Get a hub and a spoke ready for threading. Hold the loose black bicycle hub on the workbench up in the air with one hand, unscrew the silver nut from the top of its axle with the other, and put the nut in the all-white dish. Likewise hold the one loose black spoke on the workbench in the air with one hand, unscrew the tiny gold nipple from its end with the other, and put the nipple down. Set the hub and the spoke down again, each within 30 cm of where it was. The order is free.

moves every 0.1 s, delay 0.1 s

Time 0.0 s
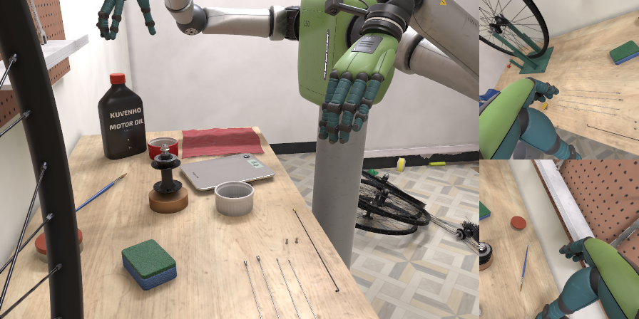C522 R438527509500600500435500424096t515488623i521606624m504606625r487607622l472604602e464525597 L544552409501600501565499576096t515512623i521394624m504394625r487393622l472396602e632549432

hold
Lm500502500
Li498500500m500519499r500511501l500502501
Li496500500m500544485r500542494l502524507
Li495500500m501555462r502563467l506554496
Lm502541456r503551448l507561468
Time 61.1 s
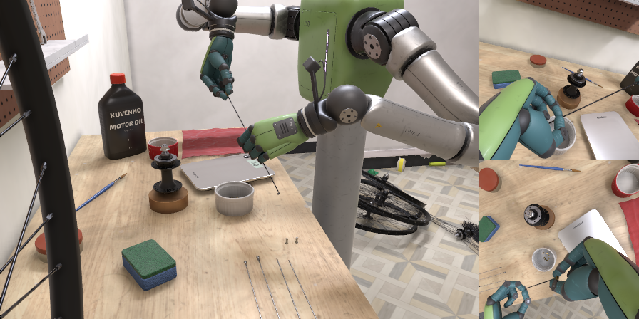C522 R494557486541556428443577528000t515539625i516555626m507543574r490540566l478539559e465522593 L509580460463564567588501548000t518461606i519449608m507456568r490458560l478460554e629576444

R500500500t501502499m500500499r500500499l501500499
hold
Rm500500498r500501498l500501498
hold
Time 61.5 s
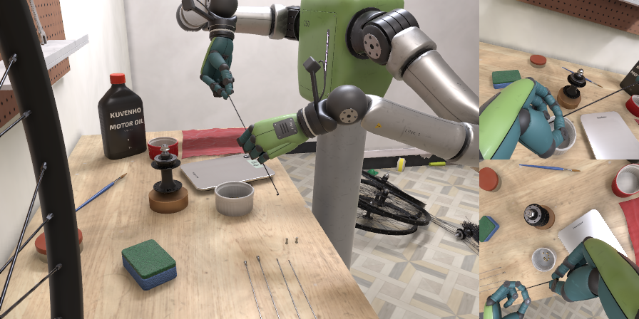C522 R494557486541557428443577528000t515537625i517551626m507543573r490540565l479539559e465522593 L509580460463564567588501548000t518461606i519449608m507456568r490458560l478460554e629576444

R500500500498497503500
R500500500490486518500
R499501500481474534500e496501524
R500500500476468541500e495506531
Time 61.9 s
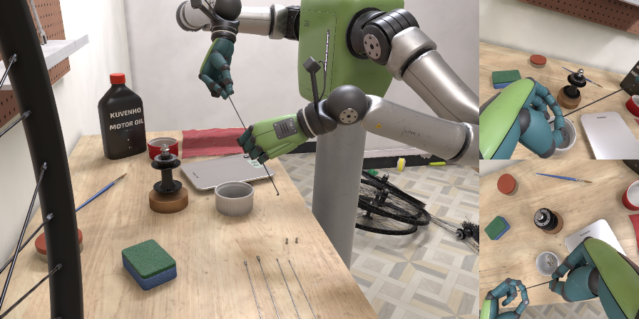C522 R494557486541557428427567511000t515537625i517551625m507543572r490541564l478540557e465523595 L509580460463564567588501548000t518461606i519449608m507456568r490458560l478460554e629576444

R500499500475466542500e496515533
R500499500476466542500e497522533
R500500500476467542500e499527532
R500500500475467542500e501530530
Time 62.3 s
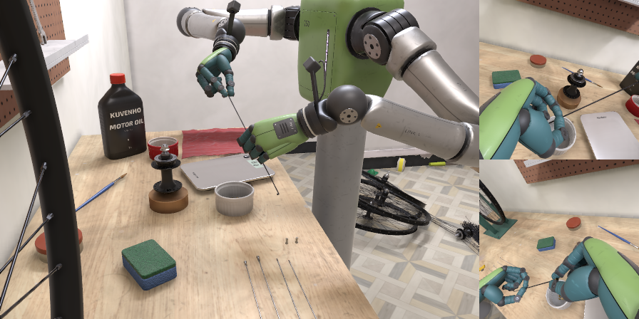C522 R494557486541557429412505453000t515537625i517551625m507543572r490541564l478540557e463528608 L509580460463564567588501548000t518461606i519449608m507456568r490458560l478460554e629576444

R500500500475467542500e503533525
R500500500475467542500e505535518
R499500500475467542500
R499500500475466542500
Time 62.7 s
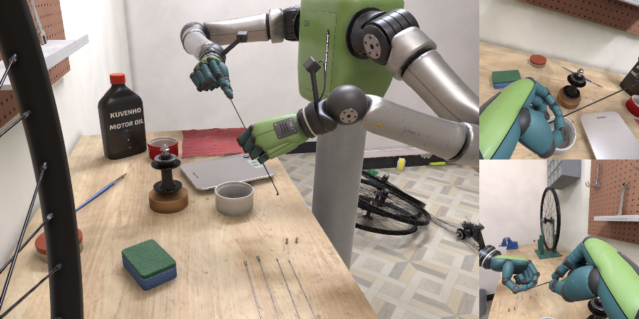C522 R494557486541557429463439430000t515537625i517551625m507543572r490541564l478540557e464540619 L509580460463564567588501548000t518461606i519449608m507456568r490458560l478460554e629576444

R499500500475466542500
R499501500475466542500
R499501500475466542500
R499500499476467542500
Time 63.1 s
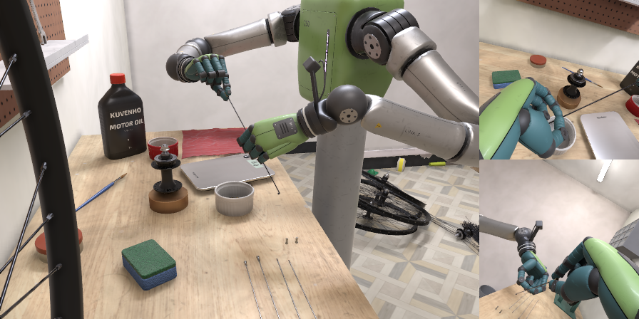C522 R494558486540557428543419460000t515537625i517551625m507543572r490541564l478540557e466552613 L509580460463564567588501548000t518461606i519449608m507456568r490458560l478460554e629576444

R500499499476466542500
R501498499476466542500
R501499499476466543500
R501499499476466543500
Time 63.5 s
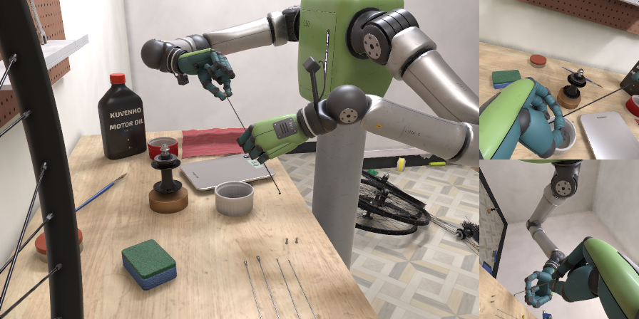C522 R494558486541556428589459519000t515537625i517551625m507543572r490541564l478540557e466548596 L509580460463564567588501548000t518461606i519449608m507456568r490458560l478460554e629576444

R500498499476466544500
R500498499476467543500
R501499500476466543500
R501499500476466544500e500467497
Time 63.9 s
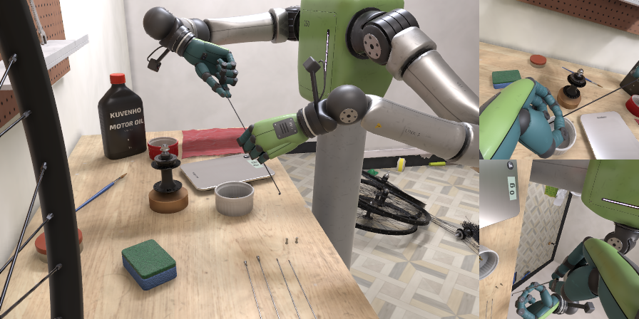C522 R494558486541555428570531564000t515537625i517551625m507543572r490541564l478540557e467535585 L509580460463564567588501548000t518461606i519449608m507456568r490458560l478460554e629576444

R500499499476467544500
R500500500477467543500
R500500500476467543500
R500499500476467542500
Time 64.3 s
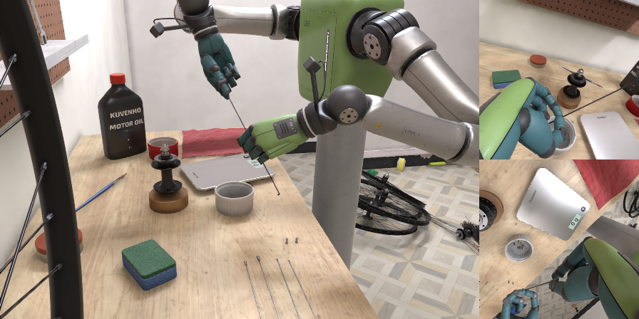C522 R494557486541556428487582556000t515537625i517551625m507543572r490541564l478540557e467522588 L509580460463564567588501548000t518461606i519449608m507456568r490458560l478460554e629576444

R500500500478469539500t500504499i500501500
R500500500485480526500t500501500
R500500500494492511500t500499500
R500499500500500501500t500499500
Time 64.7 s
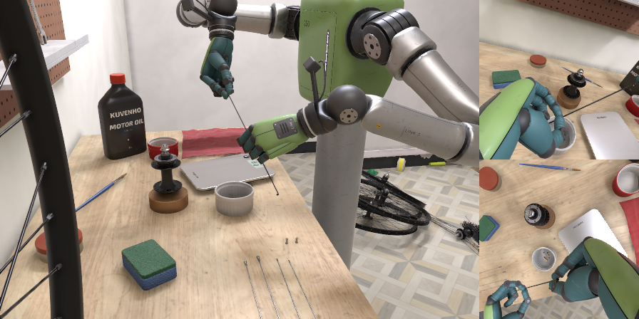C522 R494557486541556428442577527000t515536625i517551625m507543572r490541564l478540557e465519594 L509580460463564567588501548000t518461606i519449608m507456568r490458560l478460554e629576444

R500499500504505494500t500499500i499503501
R499499501512517479500t500498499i499505501
R499500501519528465500t501496499i499510501
R499500500523533458500t501495499i499510500m500500501r500500501l500500501
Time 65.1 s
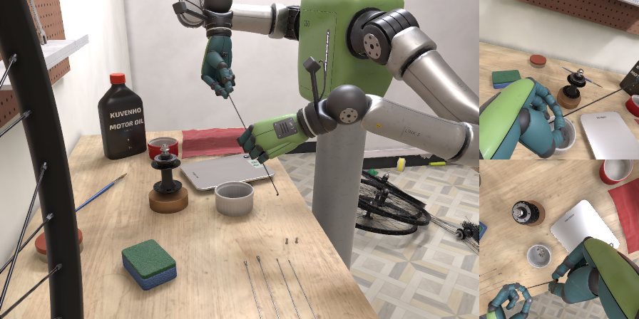C522 R494557487540556428465582545000t515533625i516552626m507543572r490541564l478540557e466520592 L509580460463564567588501548000t518461606i519449608m507456568r490458560l478460554e629576444

R500499501524533457500t501497500m500500502r500500502
R500499501524533457500t500501500i500504499
R499499501524532458500t500503500l501500501
R499499501524533457500
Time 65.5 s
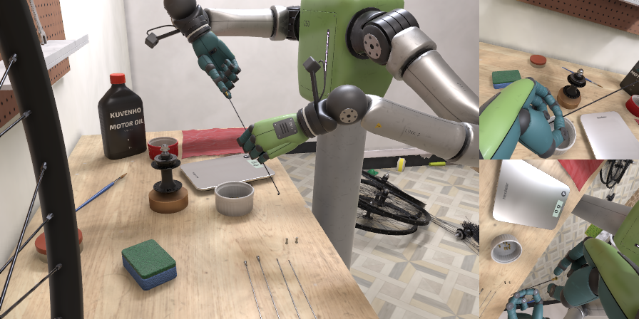C522 R493557487540556428543558569006t515531625i516561626m507543574r490541565l478540558e467526585 L509580460463564567588501548000t518461606i519449608m507456568r490458560l478460554e629576444

R500499500524533457500e498526508
R499500501523533457500l500499501
R499500501524533457500
R499499502524533458500
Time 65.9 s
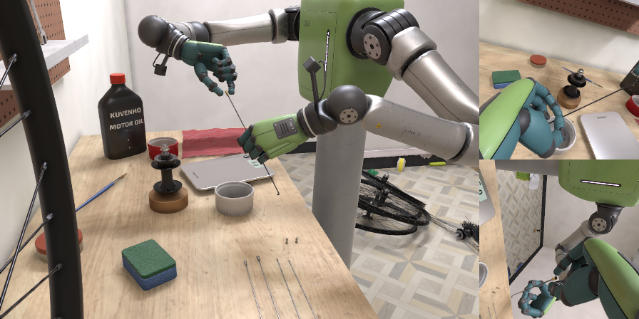C522 R493557487541556428590489543004t515533624i516561626m507543574r490541566l479539559e467538587 L509580460463564567588501548000t518461606i519449608m507456568r490458560l478460554e629576444

R500499501524533458500
R500499501523533458500
R500500501524534457500
R500500502523534458500
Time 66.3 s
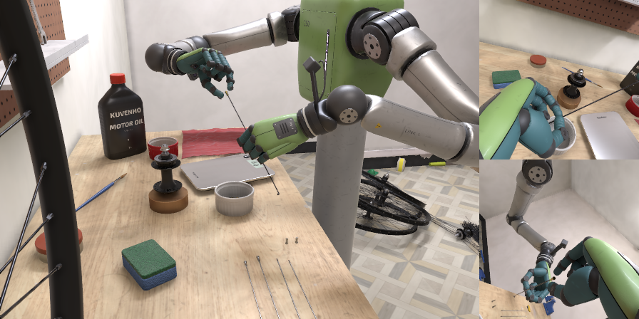C522 R493556487541557429569430484004t515533624i516561626m507543574r490541566l478539560e466550602 L509580460463564567588501548000t518461606i519449608m507456568r490458560l478460554e629576444

R500500502524534457500
R500499502524534457500
R500499501524534458500
R501499501524534459500
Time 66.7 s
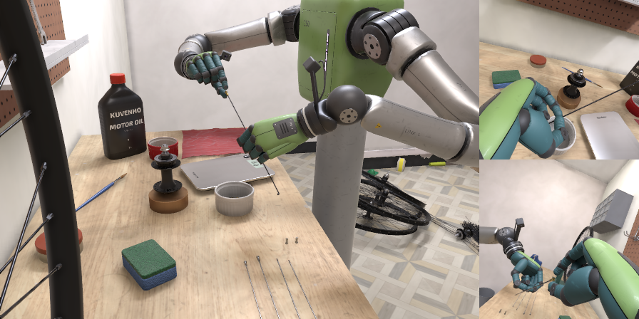C522 R493556488542556429496423437004t515533624i516561626m507543574r490541566l478539560e466550619 L509580460463564568588501548000t518461606i519449608m507456568r490458560l478460554e629576444

R500499501524533459500
R500500502524533458500
R500501502525534458500
R500501501526533459500
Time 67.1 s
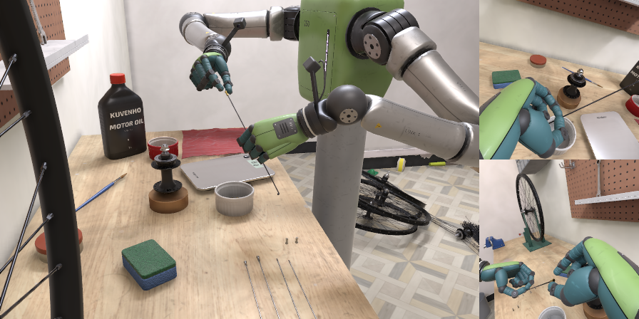C522 R492555488542555428427474437004t515533624i516561626m507543574r490541566l478539560e463532620 L509580460463564567588501548000t518461606i519449608m507456568r490458560l478460554e629576444

R500500501525533459500
R500499501525533458500e503470469
R500499500525533458500e505475469
R500498500525533458500e505483469
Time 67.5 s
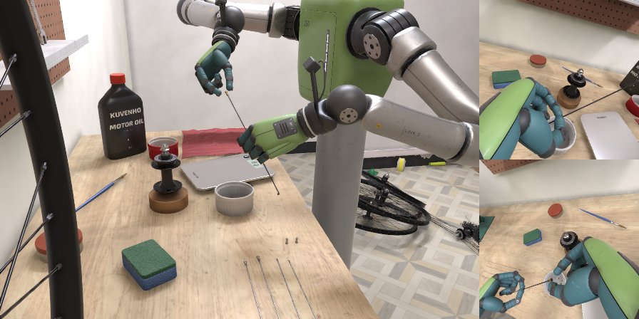C522 R492556489541556428412545484004t515533624i516561626m507543574r490541566l478539560e464519608 L509580460463564567588501548000t518461606i519449608m507456568r490458560l478460554e629576444

R500497500523530461500e504492473
R501497499514519475500
hold
hold
